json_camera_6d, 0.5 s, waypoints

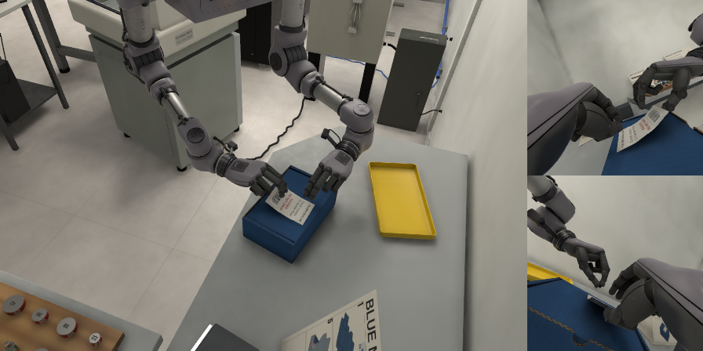R 36 43 1045, 67 68 29, 57 -23 -79, 25, tips 16 27 124, 22 66 126, 5 66 125, -11 40 66, -27 38 59. L 120 45 1039, -53 83 17, 26 -3 97, 0, tips 16 -46 123, 21 -58 126, 5 -52 126, -12 -41 60, -27 -38 55. Base. Camera 1695, 1 -70 -71
{"right": {"position": [0.036, 0.043, 1.045], "rotation": [0.473, -0.696, 0.540, 0.569, -0.226, -0.791], "gripper": 0.025, "thumb": [0.016, 0.027, 0.124], "index": [0.022, 0.066, 0.126], "middle": [0.005, 0.066, 0.125], "ring": [-0.011, 0.040, 0.066], "little": [-0.027, 0.038, 0.059]}, "left": {"position": [0.120, 0.045, 1.039], "rotation": [-0.805, -0.559, 0.197, 0.260, -0.033, 0.965], "gripper": 0.000, "thumb": [0.016, -0.046, 0.123], "index": [0.021, -0.058, 0.126], "middle": [0.005, -0.052, 0.126], "ring": [-0.012, -0.041, 0.060], "little": [-0.027, -0.038, 0.055]}, "base": [0.000, 0.000, 0.000]}

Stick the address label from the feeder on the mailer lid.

{"right": {"position": [0.036, 0.042, 1.045], "rotation": [0.473, -0.696, 0.540, 0.569, -0.226, -0.790], "gripper": 0.025, "thumb": [0.015, 0.026, 0.124], "index": [0.022, 0.066, 0.126], "middle": [0.005, 0.066, 0.125], "ring": [-0.011, 0.040, 0.066], "little": [-0.027, 0.038, 0.059]}, "left": {"position": [0.108, 0.053, 1.038], "rotation": [-0.801, -0.564, 0.203, 0.266, -0.032, 0.963], "gripper": 0.000, "thumb": [0.016, -0.046, 0.124], "index": [0.022, -0.057, 0.125], "middle": [0.005, -0.052, 0.126], "ring": [-0.012, -0.041, 0.061], "little": [-0.027, -0.039, 0.055]}, "base": [0.000, 0.000, 0.000]}
